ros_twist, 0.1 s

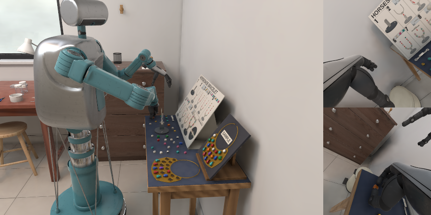R 422 108 0, 0 0 -100, 36 93 0, 8, tips 18 31 106, 18 63 108, 6 43 74. L 479 279 158, 0 0 -100, -100 0 0, 96, tips 15 12 123, 21 -106 124, 4 -106 125. Base. Camera 360 -1212 581, 8 93 -36, 100 -8 2

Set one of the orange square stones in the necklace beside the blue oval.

right_twist: {linear: {x: 0.000, y: 0.000, z: 0.000}, angular: {x: 0.00, y: 0.00, z: 0.09}}
right_gripper: {position: 0.003}
right_thumb: {thumb_x: 0.000, thumb_y: 0.000, thumb_z: 0.000}
right_index: {index_x: 0.000, index_y: 0.000, index_z: 0.000}
right_middle: {middle_x: 0.000, middle_y: 0.000, middle_z: 0.000}
left_twist: {linear: {x: 0.000, y: 0.000, z: 0.000}, angular: {x: 0.00, y: 0.00, z: 0.00}}
left_gripper: {position: 0.096}
left_thumb: {thumb_x: 0.000, thumb_y: 0.000, thumb_z: 0.000}
left_index: {index_x: 0.000, index_y: 0.000, index_z: 0.000}
left_middle: {middle_x: 0.000, middle_y: 0.000, middle_z: 0.000}
cmd_vel: {linear: {x: 0.000, y: 0.000}, angular: {z: 0.00}}
